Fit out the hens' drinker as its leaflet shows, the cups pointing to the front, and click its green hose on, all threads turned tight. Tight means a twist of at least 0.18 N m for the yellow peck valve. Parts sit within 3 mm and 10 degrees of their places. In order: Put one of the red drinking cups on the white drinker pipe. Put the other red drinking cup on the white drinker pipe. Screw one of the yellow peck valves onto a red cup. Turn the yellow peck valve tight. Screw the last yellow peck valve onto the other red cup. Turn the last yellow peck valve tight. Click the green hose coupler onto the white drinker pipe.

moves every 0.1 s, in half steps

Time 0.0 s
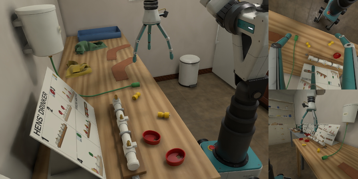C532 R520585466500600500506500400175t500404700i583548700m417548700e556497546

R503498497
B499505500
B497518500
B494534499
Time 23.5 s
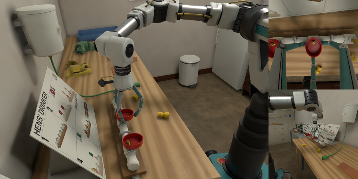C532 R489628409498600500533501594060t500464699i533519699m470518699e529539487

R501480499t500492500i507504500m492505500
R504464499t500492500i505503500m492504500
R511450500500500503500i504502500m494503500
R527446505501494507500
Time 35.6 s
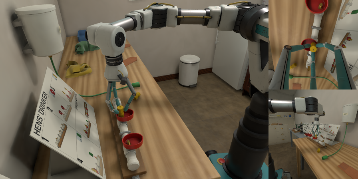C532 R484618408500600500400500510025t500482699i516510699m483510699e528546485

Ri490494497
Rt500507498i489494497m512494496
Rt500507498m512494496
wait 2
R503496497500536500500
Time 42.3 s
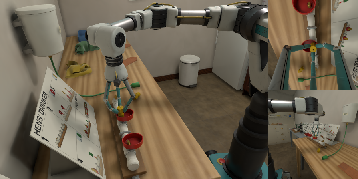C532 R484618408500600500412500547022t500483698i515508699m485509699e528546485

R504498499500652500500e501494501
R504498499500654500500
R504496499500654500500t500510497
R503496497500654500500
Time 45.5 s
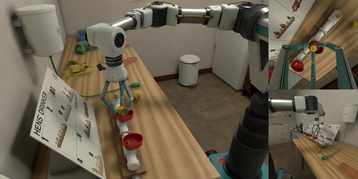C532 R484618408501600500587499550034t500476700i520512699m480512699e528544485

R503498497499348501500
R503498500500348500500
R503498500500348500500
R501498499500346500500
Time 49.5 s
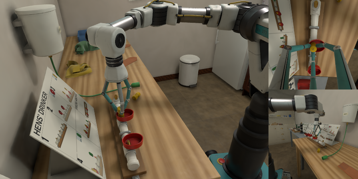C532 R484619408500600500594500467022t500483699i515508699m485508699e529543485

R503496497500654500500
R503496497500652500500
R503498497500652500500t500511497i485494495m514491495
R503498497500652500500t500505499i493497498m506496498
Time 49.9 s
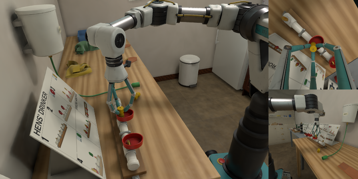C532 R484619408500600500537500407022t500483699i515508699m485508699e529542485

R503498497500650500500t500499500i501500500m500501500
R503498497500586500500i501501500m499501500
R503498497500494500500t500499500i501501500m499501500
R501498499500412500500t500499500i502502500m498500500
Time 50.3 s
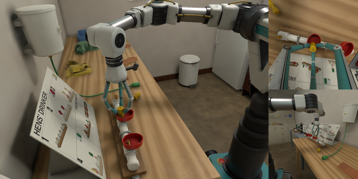C532 R484619408500600500501500400027t500480699i516509699m483510699e529542485

R501498499500370500500t500498500i503502500m497501500
R501498499500354500500t500498499m498501500
R503498500500350500500
R503496500500348500500t500499500m499501500
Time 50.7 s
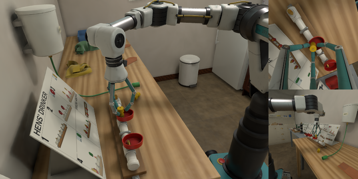C532 R484619408500600500573500431032t500478699i519511699m481510699e529543485

R503496500500346500500t500499501i501501501e500502500
R501498499500346500500t500499501m499501500
R501498499500348500500
R503498497500348500500
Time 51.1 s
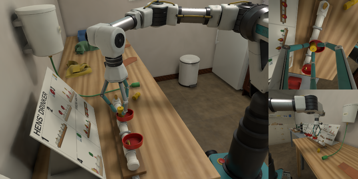C532 R484619408501600500600499510034t500477700i520512700m480512699e529543485

R503498497499348501500
R503498497499346501500
R501498499500346500500
R501498499500348500500
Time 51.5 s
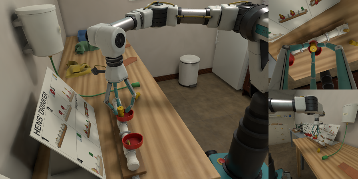C532 R484619408500600500558500582034t500477700i520512700m479512699e529544485

R501498499500348500500
R501498499500348500500
R503498500500348500500
R503498497500348500500
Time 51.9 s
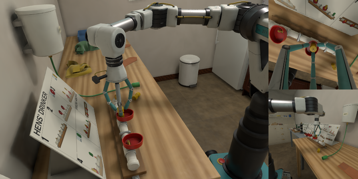C532 R484619408500600500477500597034t500477700i520512700m479512699e528545485

R503498497500346500500
R503498497500346500500
R503498497500346500500
R501498499500348500500
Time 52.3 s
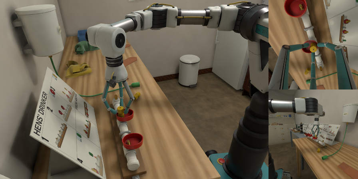C532 R484619408500600500411500546034t500477700i520512700m479512699e528546485

R501498499500348500500t500501500i499499500m501500500
R501498499500348500500t500505500i495497500m504498500e500498500
R501498499500348500500t500505500
R501496499500382500500t500505500i495497500m504498500
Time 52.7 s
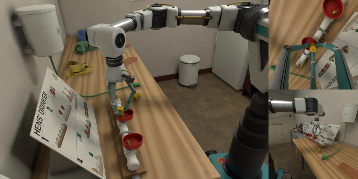C532 R484619408500600500407500464026t500481700i516509700m483510699e528546485

R504498499500428500500t500502499i498499499m501499499
Rt500507498i492495497m508496498
Rt500511496i486491494m514492495
Rt500513495i483489493m518491493
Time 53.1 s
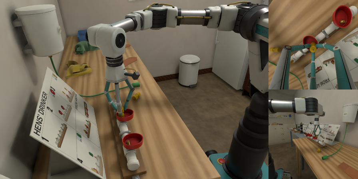C532 R484619408500600500416500445022t500483699i514509699m484509699e528546485

Rm517491494
R501496499500514500500t500517494i479487491m523488491
R501496499500558500500t500525491i469481485m532482485
R501496499500604500500t500525490i468481484m533482484
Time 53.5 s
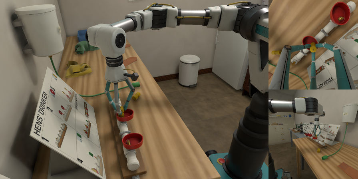C532 R484619408500600500409500459021t500484698i515507699m485510699e528546485

R501496499500638500500i467482484
R503496497500652500500m531480485
R503496497500656500500
R503496497500658500500
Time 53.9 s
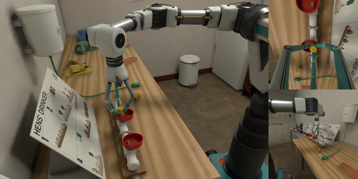C532 R484619408500600500408500540021t500484698i515507699m486510699e528546485

R503496497500658500500t500524491i466483484
R503496497500658500500
R503496497500658500500
R504496499500660500500i465483483m530479484e500492497
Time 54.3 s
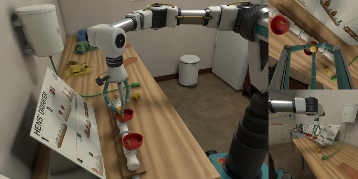C532 R484619408500600500473500596021t500484698i515508699m486510699e528546485

R504496499500660500500
R504496499500658500500
R504496499500658500500
R504496499500650500500
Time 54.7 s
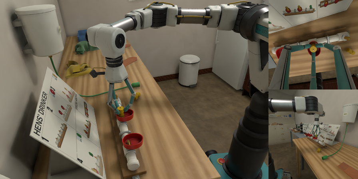C532 R484619408500600500558500582021t500484698i515507699m486509698e529544485

R503496497500626500500i465485484m530479485
R503496497500598500500
R504496496500580500500
R504496496500570500500
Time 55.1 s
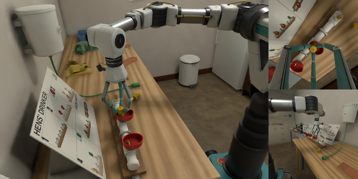C532 R484619408500600500593500537021t500484698i514508699m485509698e529544485

R504496496500568500500
R504496496500566500500
R504496496500568500500
R504496496500568500500
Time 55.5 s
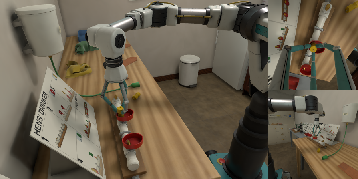C532 R484619408500600500600500500021t500484698i514508699m485509698e529544485

R504496496500568500500
R504496496500566500500
R504496496500566500500
R504496496500566500500
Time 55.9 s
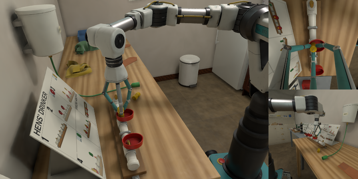C532 R484619408500600500593500464021t500484698i514508699m485509698e529544485

R504496496500566500500
R504496496500568500500
R503496497500568500500e501492501
R503496497501568501500i464486483m530478484
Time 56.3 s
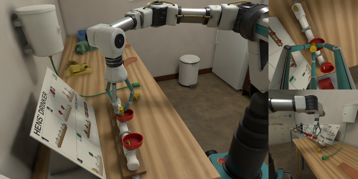C532 R484619408501600500573500432021t500484698i515507699m486510698e529543485

R503494497501566501500
R504494496500566500500
R503496497499568501500
R503496497499564501500i462489483m528476484
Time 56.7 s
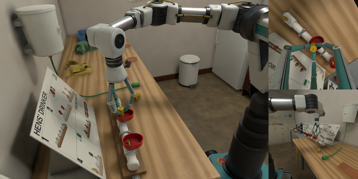C532 R484619408500600500544500410021t500484698i516505699m488511698e529542485

R504494496500552500500i461490483m526474485
R506494497500538500500i460492483m525473485
R503496497500530500500m525471484
R503496497500526500500t501524491i460494483m524470484
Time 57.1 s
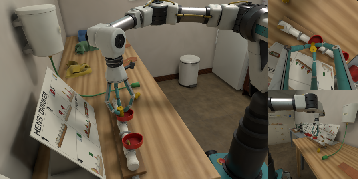C532 R484619408500600500523500403020t500484698i515504699m489513698e529542485

R503496497500524500500
R502496496500524500500t501524491i460496483m523467484
R502494496500524500500
R502494496500524500500t501524491i459498483m522465484
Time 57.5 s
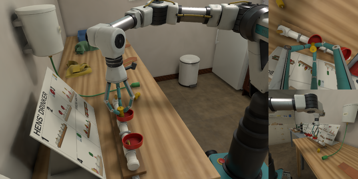C532 R484619408501600500511500401020t500484698i515503698m489513698e529542485

R503498497500494500500
Rt501524491i459499483m521463483
Rt501524491i460501484
R499498499t501524491i461501484m522463483
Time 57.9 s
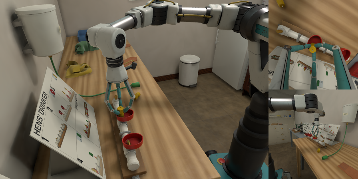C532 R484619408501600500515500401020t500483698i512505698m486512699e529542485

hold
R501498499t501525491i462500484m523462482
hold
hold
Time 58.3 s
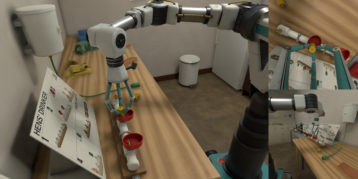C532 R484619407501600500515500401023t500482699i493515693m486510699e529542485

Rt501525491i470492486m523463482
Rt501528490i500479497m527477485
Rt500525491i507483503m526507494
Rt500525491i507486503m527506494
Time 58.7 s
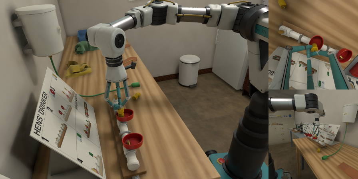C532 R484619410501600501514500401022t500490697i476502685m493484691e529542485

Ri505487501m526506493
Rt500520492i504495501m519501493
R505498485500500500500t500505498i518504508m505508500
R503498486500502500500t500489501i536514512m487519505
Rt500483502i542518514m479523507
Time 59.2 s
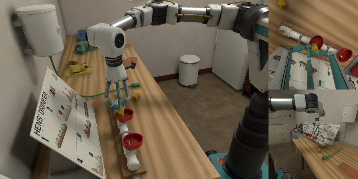C532 R483619409500600501513501401022t500487697i479504686m490486693e529541484

R509498489500502500500t500484502i548520514
R508502500500504500500t500491501i542511508m493516502
R501490504t500498500i514496501m501509500
R500474503t500501500i499491499m503505500
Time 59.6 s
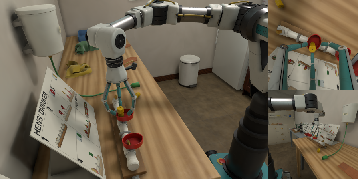C532 R484619407501600500511500401051t500471699i531522700m475513699e529542484

R501458504i492492499
R505450509503502500500
R511458533510508496500t500501500
R517476566520518492500i499499500m501500500
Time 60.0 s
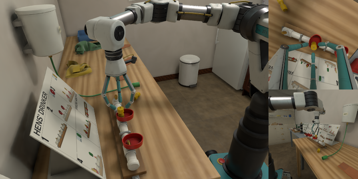C532 R484612410501600501509501400042t500473699i523514699m476514699e529538486

R524500600532530487500
R527522624543540485500
R531538637553546484500t500499500i501500500
R532550639557546485500e499502496
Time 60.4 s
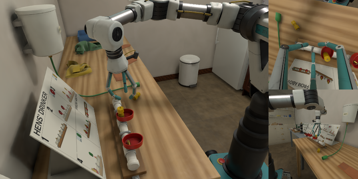C532 R489615429511597521491522403041t500473699i523513699m477514699e530537489

R532558639560546488500e498500489
R531564634561544493500
R528566621555538495500
R524564600545530499500
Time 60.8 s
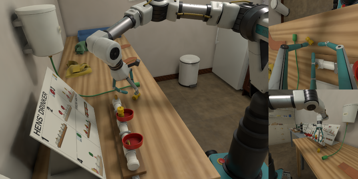C532 R495624453524585546470552420042t500472699i524513699m477514699e530538488

R520556574533520500500
R514544547
R509530524
R504516510503502500500
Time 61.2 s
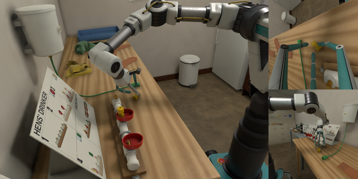C532 R497632464529578555464563431042t500472699i524513699m477514699e529543488

hold
hold
hold
R504504499
R503512500500502500500
